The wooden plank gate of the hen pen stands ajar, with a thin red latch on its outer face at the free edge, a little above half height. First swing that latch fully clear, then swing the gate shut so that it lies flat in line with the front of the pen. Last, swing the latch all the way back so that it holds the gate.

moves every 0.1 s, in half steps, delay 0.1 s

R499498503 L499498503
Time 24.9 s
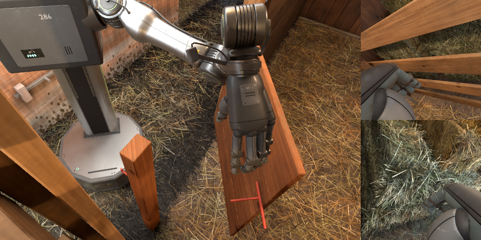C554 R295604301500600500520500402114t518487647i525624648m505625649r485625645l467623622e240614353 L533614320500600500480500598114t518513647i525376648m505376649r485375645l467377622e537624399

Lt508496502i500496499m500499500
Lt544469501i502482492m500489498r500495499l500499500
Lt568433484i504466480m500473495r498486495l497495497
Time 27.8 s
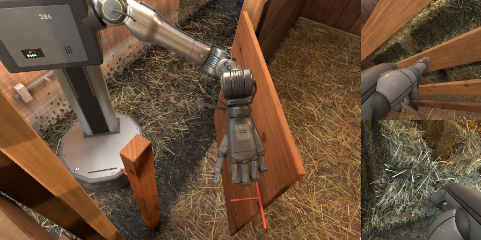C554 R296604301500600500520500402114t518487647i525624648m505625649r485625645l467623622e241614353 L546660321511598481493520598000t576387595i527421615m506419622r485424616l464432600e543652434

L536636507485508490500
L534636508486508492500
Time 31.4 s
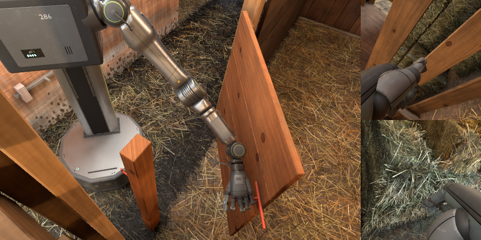C554 R296604301500600500520500402114t518487647i525624648m505625649r485625645l467623622e241614353 L575764328520589459510540591000t570383594i527434597m506434602r486438597l465441586e519686426

Lt496498499i500502497r500501497l500501498
Li500501497m500502497r500501497
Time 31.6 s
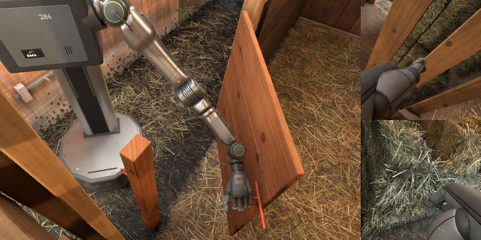C554 R296604301500600500520500402114t518487647i525624648m505625649r485625645l467623622e241614353 L575764328520589459510540591000t567382593i527436595m506435599r486439595l465442585e518686426

Lt498500500i500501497m500501497
Li500501497m500501497r500501497l500501499
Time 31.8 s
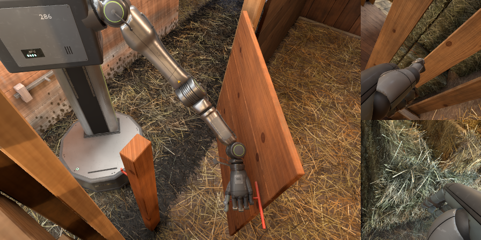C554 R296604301500600500520500402114t518487647i525624648m505625649r485625645l467623622e241614353 L575764328520589459510540591000t565381593i527437592m506436596r486440592l465442584e519686426

Lt499500500i500501497m500501497r500501497
Li500501497m500501497l500501499
Li500501497m500501497r500501497l500501499
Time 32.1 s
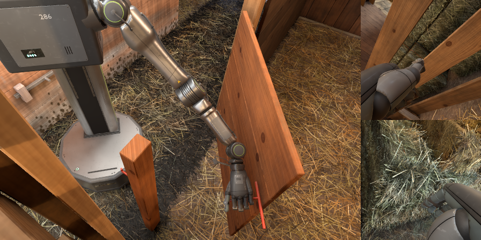C554 R296604301500600500520500402114t518487647i525624648m505625649r485625645l467623622e241614353 L575764328520589459511540591000t565381593i527437590m506437595r486440590l465443584e519686426

L497494504i500501497m500501497
L497492504i500501497m500501497r500501497l500501499
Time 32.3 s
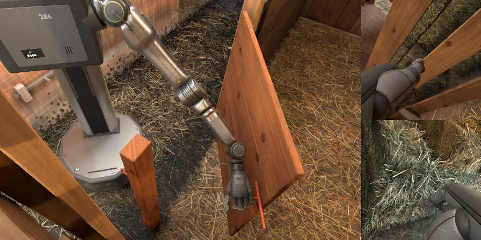C554 R296604301500600500520500402114t518487647i525624648m505625649r485625645l467623622e241614353 L575764328520589459511540591000t565381593i527438588m506437593r486441589l465443583e519686426

Li500501497m500501497r500501497
Li500501497m500501497l500501499
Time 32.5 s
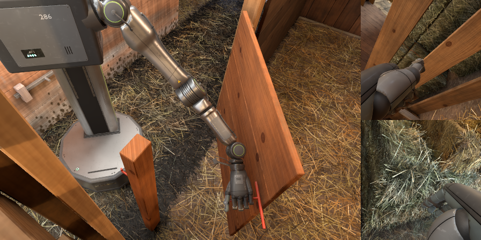C554 R296604301500600500520500402114t518487647i525624648m505625649r485625645l467623622e241614353 L575764328520589459511540591000t565381593i527439586m506438591r486441587l465444583e519686427

L497494504i500500497m500501497r500501497
Li500500497m500501497l500501499
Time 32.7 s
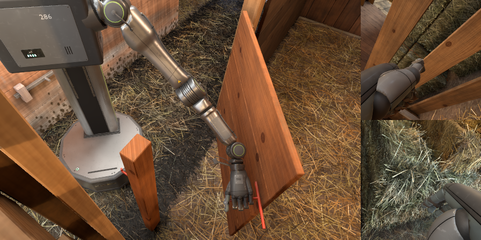C554 R296604301500600500520500402114t518487647i525624648m505625649r485625645l467623622e241614353 L575763328520589459511540591000t565381593i527439584m506439589r486442585l465444583e519686427

Li500500497m500500497r500500497
L497492504i500500497m500500497
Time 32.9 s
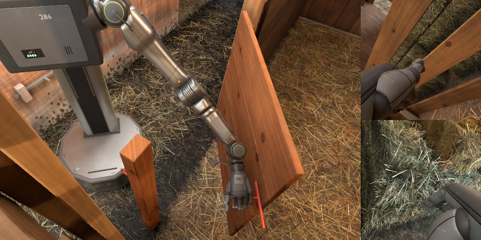C554 R296604301500600500520500402114t518487647i525624648m505625649r485625645l467623622e241614353 L575763328520589459511540591000t565381593i527439583m506439587r486442584l465444583e519686427

L498482501497494499500m500500497r500500498l500501499
L498468497496488500500i500500497m500500497r500500498
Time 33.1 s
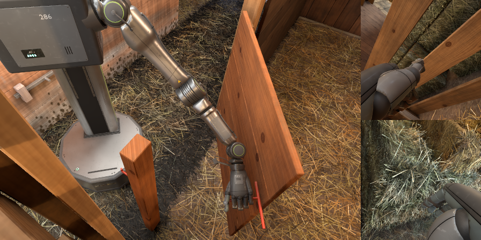C554 R296604301500600500520500402114t518487647i525624648m505625649r485625645l467623622e241614353 L575763328520589459510540591000t565381593i527439581m506439585r486442582l466445583e519686428

L497450495491484500500m500500497r500500498
L497430495488480502500i500500497m500500497r500500498l500501498
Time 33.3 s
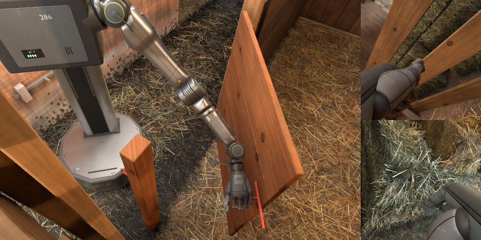C554 R296604301500600500520500402114t518487647i525624648m505625649r485625645l467623622e241614353 L575762328520589460506540591000t565381593i527439580m506439583r486442581l466445583e518688431

L497414502485476506500m500500497r500500498
L493408513483474510500i501500497m500500497r500500498
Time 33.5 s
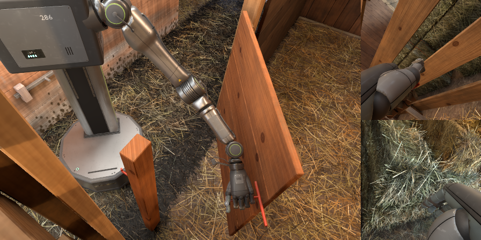C554 R296604301500600500520500402114t518487647i525624648m505625649r485625645l467623622e240613353 L575757327521588458500542591000t565381593i527439579m506439582r486442580l467445583e519689436

L491410526478476515500m500500497r500500498
L491414537476478518500m500500497r500500498
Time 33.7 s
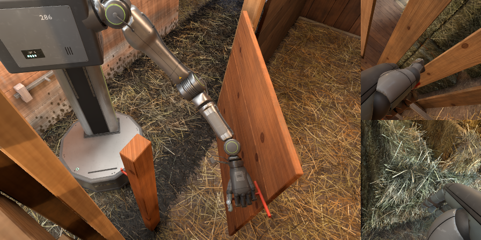C554 R296604301500600500520500402114t518487647i525624648m505625649r485625645l467623622e240613353 L574751328521588456492546588000t565381593i527439578m506439580r486442579l467445582e520690443

L489424545475484521500i500500497m500500497r500500498
L487434551476488523500m500500497r500500498
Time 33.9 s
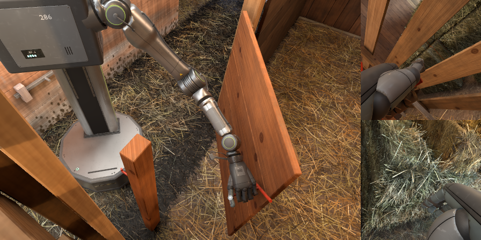C554 R296604301500600500520500402114t518487647i525624648m505625649r485625645l467623622e240614353 L573745331518586452485550585000t565381593i528440577m506440578r486442577l467445582e521690450

L488446553479492519500r500500498
L490458547480494518500i500500497m500500497r500500498
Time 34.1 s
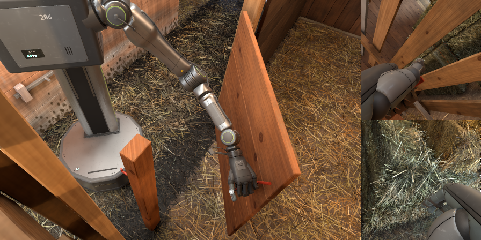C554 R296604301500600500520500402114t518487647i525624648m505625649r485625645l467623622e240614353 L572741334514584448479554582000t565381593i527440576m506440577r486442576l466445582e522689456

L493470536r500500498
L497476523m500500497r500500498l499501498
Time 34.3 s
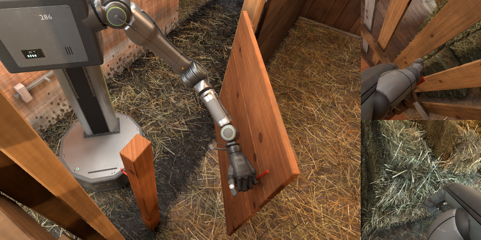C554 R296604301500600500520500402114t518487647i525624648m505625649r485625645l467623622e240614353 L571741336510583446477555580000t565381593i527440576m506441576r486442575l467445582e523689459

Lr500500498
Lm500500497
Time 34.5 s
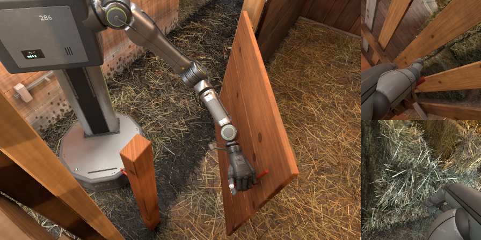C554 R296604300500600501520501402114t518487647i525624648m505625649r485625645l467623622e240613353 L571741336510583446477555580000t565381593i527440576m506441575r486442574l466445582e523688459

Lr500500498
Lm500499497
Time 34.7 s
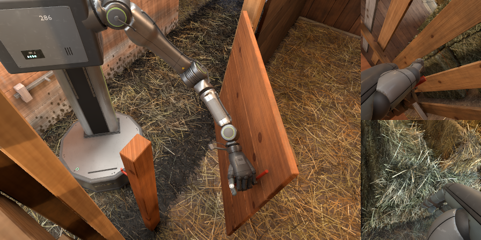C554 R296604301500600500520500402114t518487647i525624648m505625649r485625645l467623622e240613353 L571741336510584446477555581000t565381593i527440576m506442574r486442574l466445582e523688459

L492476523492498502500m500499497
L477478524494500501500r500500498
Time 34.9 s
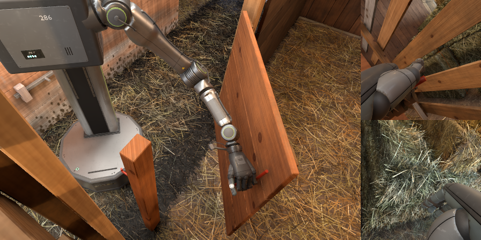C554 R296604301500600500520500402114t518487647i525624648m505625649r485625645l467623622e240613353 L571741336510584446477554581000t565381593i527440576m506442574r486442574l466445582e523688459

L458478528493504499500
L441478529494506497500
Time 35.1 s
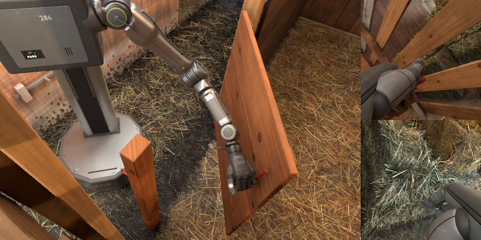C554 R296604300500600500520501402114t518487647i525624648m505625649r485625645l467623622e240613353 L569741336509584447479553582000t565381593i527440576m506442574r486443573l466445582e523688460

L425480531492508498500m500499497
L412480531489510497500r500500498
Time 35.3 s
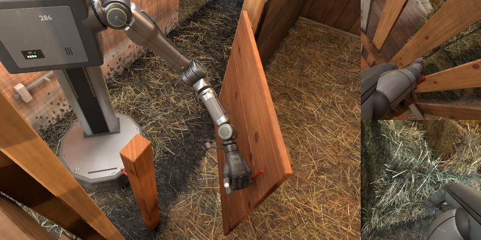C554 R296604301500600500520500402114t518487647i525624648m505625649r485625645l467623622e240613353 L564741337508585448482553583000t565381593i527440576m506442574r486443573l466445582e522690463

L401480535486510499500
L390480537483512498500
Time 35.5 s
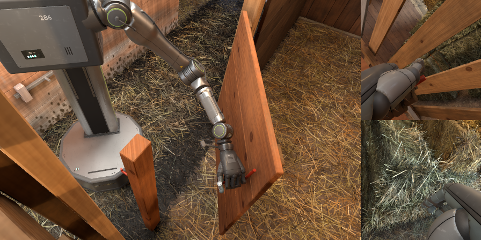C554 R296604301500600500520500402114t518487647i525624648m505625649r485625645l467623622e240613353 L556741339507584447485554583000t565381593i527440576m506442573r486443573l466445582e519691466

L379480543478514498500
L370478546473514497500
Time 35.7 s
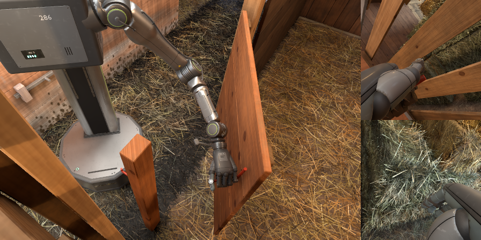C554 R296604301500600500520500402114t518487647i525624648m505625649r485625645l467623622e240613353 L547741340505583444489556582000t565381593i527440576m506442573r486443573l466445582e516694471

L364478549469516499500r499500498
L365478551469514499500
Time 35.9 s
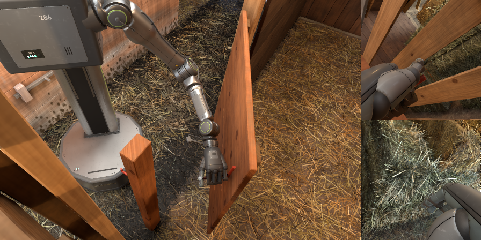C554 R296604301500600500520500402114t518487647i525624648m505625649r485625645l467623622e240613353 L536740342503580440494561579000t565381593i527440576m506442573r485443573l466445581e511697475

L366476555468514500500
L365476558468516500500
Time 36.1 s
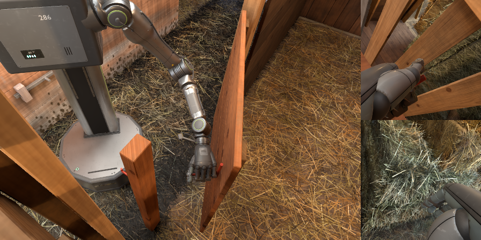C554 R295604301500600500520500402114t518487647i525624648m505625649r485625645l467623622e240613353 L525740345500576435498565576000t565381593i527440575m506442573r485443573l466445581e505700480

L365476562467516503500i500500497
L365476567469516502500m500499497
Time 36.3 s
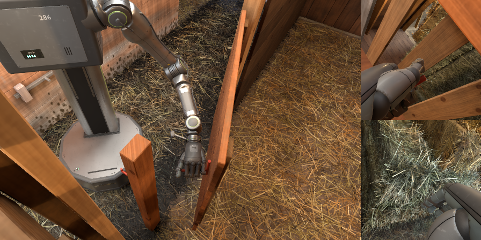C554 R295604300500600500520500402114t518487647i525624648m505625649r485625645l467623622e240613353 L514740348496571430502570571000t565381593i527440575m506442573r485443573l466446581e499704485

L367476570470516503500
L368476575472518504500r500500498
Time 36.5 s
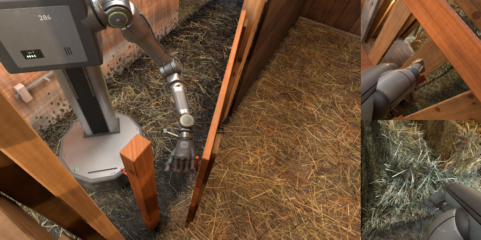C554 R295604300500600500520500402114t518487647i525624648m505625649r485625645l467623622e240614353 L502739352493567426506574567000t565381593i527441574m506443573r485443572l466446582e491706490

L370478580475518505500i500500497m500499497
L375478584480518505500r500500498l500501498
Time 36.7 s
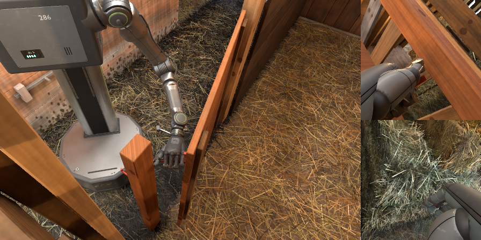C554 R295604301500600500520500402114t518487647i525624648m505625649r485625645l467623622e240614353 L491739357489563423509578562000t565381593i527441574m506443572r485444572l466446581e483708494

L379478587486518503500m500499497
L387480589490518503500m500499497r500500498
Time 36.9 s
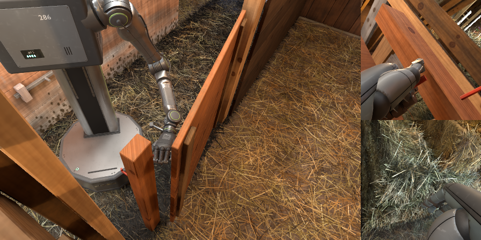C554 R295604301500600500520500402114t518487647i525624648m505625649r485625645l467623622e240614353 L480738362485560422512580559000t565381593i527441573m506443572r485444571l467446581e475709499

L396482588493516504500i500500497
L407482584494516506500m500499497r500500498
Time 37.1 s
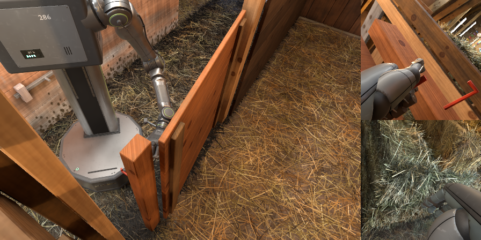C554 R295604301500600500520500402114t518487647i525624648m505625649r485625645l467623622e241614353 L471738368481559422515581557000t565381593i527442573m506444571r485444571l467447581e468709504

L419482580496514505500
L429482574496514505500m500499497r500500498
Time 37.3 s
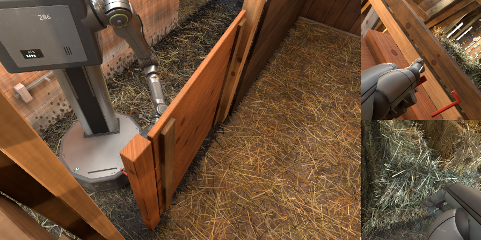C554 R295604301500600500520500402114t518487647i525624648m505625649r485625645l467623622e241614353 L463738374478559422517581556000t565381593i527442572m506444570r485445570l467447581e461709508

L440484568497512504500i501499497l499501498
L450484562497510504500m500499497r500499498
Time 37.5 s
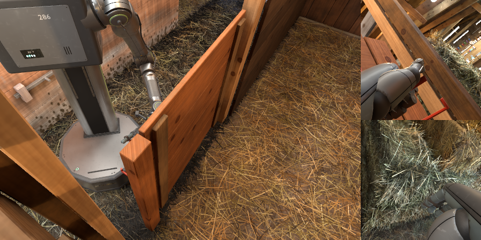C554 R295604301500600500520500402114t518487647i525624648m505625649r485625645l467623622e241614353 L457738378475559423519581556000t565381593i527442572m506444570r485445570l467447580e456708511

L460484555497508504500
L470484549497508504500i500499497m500499497r500499498
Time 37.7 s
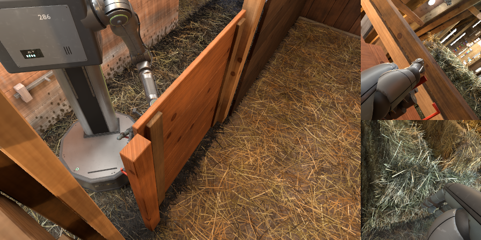C554 R295604301500600500520500402114t518487647i525624648m505625649r485625645l467623622e241614353 L452738382473559424520581556000t565381593i528442571m506445569r485445570l466447580e452707513

L480484541
hold
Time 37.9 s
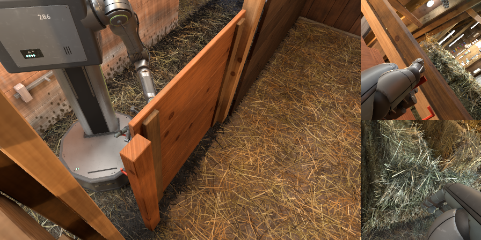C554 R295604300500600500520500402114t518487647i525624648m505625649r485625645l467623622e241614353 L450738383472559425520581556000t565381593i527443571m506445569r485445570l466448579e451707514

Lm500499497r500499498
L494484531494500501500l500500499
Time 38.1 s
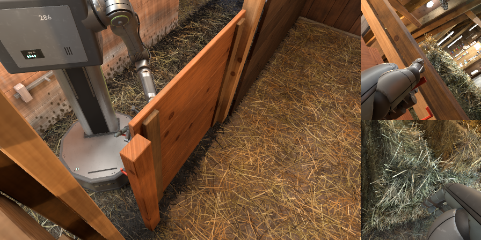C554 R296604300500600501520501402114t518487647i525624648m505625649r485625645l467623622e241614353 L450738383470560426520580556000t565381593i527443572m506445569r485445569l466447579e451707514

hold
Ll500500499
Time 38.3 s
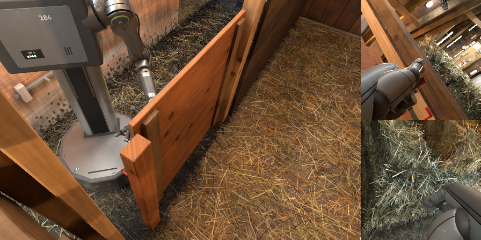C554 R295604300500600500520500402114t518487647i525624648m505625649r485625645l467623622e240613353 L450738383470560426521580556000t565381593i527443572m506445569r485445569l466447579e451707514

L495484528i500499497l500500499
L490488524
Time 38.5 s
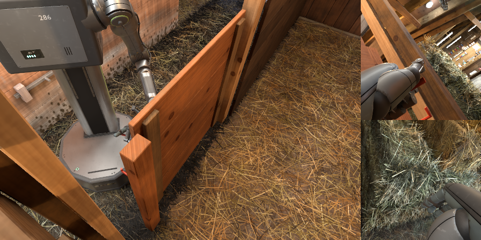C554 R295604300500600500520500402114t518487647i525624648m505625649r485625645l467623622e240613353 L450738383469560426521580556000t565381593i527443572m506445569r485445569l466447578e451707514

L483496514l500500499
L475506505492496498500r500499498l500500499
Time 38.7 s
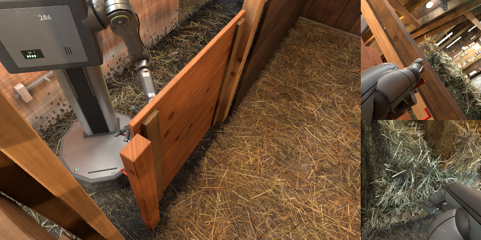C554 R295604301500600500520500402114t518487647i525624648m505625649r485625645l467623622e240613353 L449738383469560426521580556000t565381593i527443571m506445568r485445569l466447578e450707514

L470518496493498495500l500500499
L468532484496498489500m500499497l500500499
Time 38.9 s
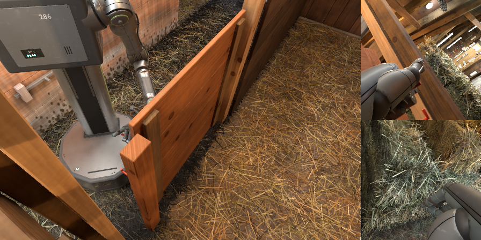C554 R295604302500600500520500402114t518487647i525624648m505625649r485625645l467623622e241614353 L446739383470559425521581555000t565381593i527443571m506445568r485445569l466447577e447708513

L471546473500500484500i500499497r500499498l500500499
L477554467503504480500m500499497
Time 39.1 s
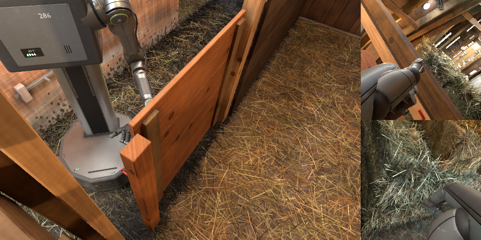C554 R295604302500600500520500402114t518487647i525624648m505625649r485625645l467623622e241614353 L444742381473560425525580555000t565381593i527443570m506446567r485446568l466447577e443709510

R504498500 L480560468505506476500i500499497m500499497r500499498l500500499
L481568474505510476500r500499498l500500499
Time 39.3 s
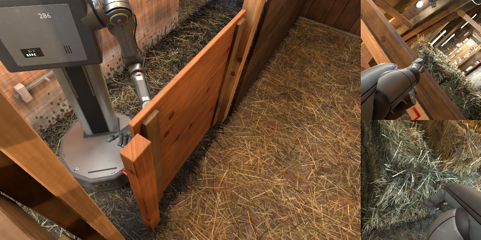C554 R295604301500600500520500402114t518487647i525624648m505625649r485625645l467623622e241614352 L443745379477564426532576556000t565381593i527444569m506446566r485446568l466447576e442710507

L480576481506512478500i501499497m500499497
L483578494505516481500r500499498l500500499
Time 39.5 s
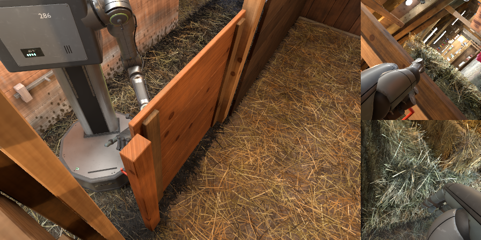C554 R295604301500600500520500402114t518487647i525624648m505625649r485625645l467623622e241614352 L441750376480568429541572557000t565381593i527444568m506447565r485446567l466447576e442712504

L487578505506516485500r500499498
L492574511503516489500i500499498l500500499
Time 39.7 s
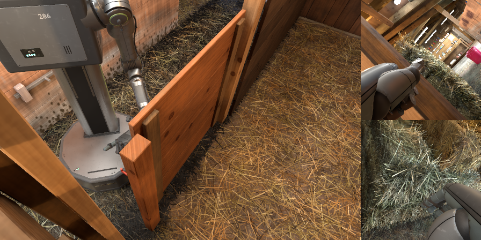C554 R295605301500600500520500402114t518487647i525624648m505625649r485625645l467623622e241614353 L440756375481571432548567557000t565381593i528444568m506447564r485446567l466446576e442713501

L495570519502516492500r500499498l500500499
L499564523503516496500r500499498
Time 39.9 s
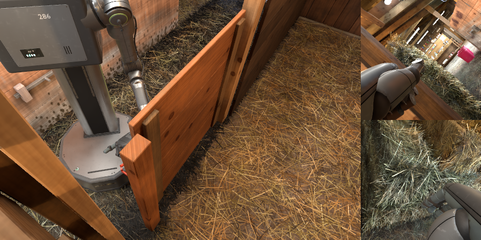C554 R295604301500600500520500402114t518487647i525624648m505625649r485625645l467623622e241614352 L439762376481574435554563556000t565381593i527445567m506447564r486447566l466446575e444714499

L499554526502514499500l500500499
L500544525501510502500r500499498
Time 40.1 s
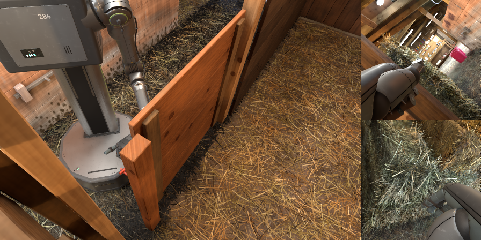C554 R295604301500600500520500402114t518487647i525624648m505625649r485625645l467623622e241614352 L439766377480576438558560555000t565381593i527445567m506447564r486447566l465446575e446714498

L498534524499506503500l500500499
L497524520r500499498
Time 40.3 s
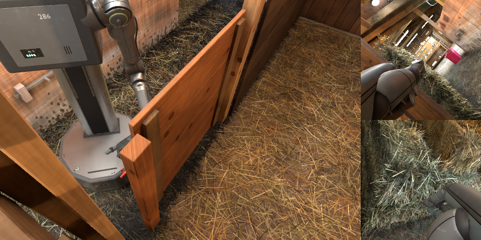C554 R295604301500600500520500402114t518487647i525624648m505625649r485625645l467623622e241614352 L439768379479577439560559554000t565381593i527445567m506447564r486447565l465446575e446714498

Ll500500499
Lr499499498
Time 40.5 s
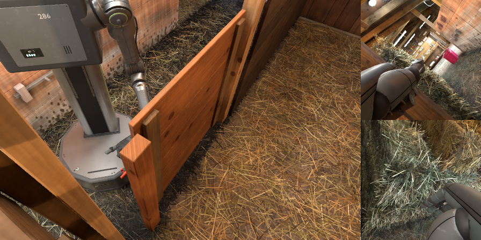C554 R295604301500600500520500402114t518487647i525624648m505625649r485625645l467623622e241614352 L439769379480578440561558554000t565381593i527445567m506447564r486447565l465446574e446714498

L501516513l500500499
Lr500499498
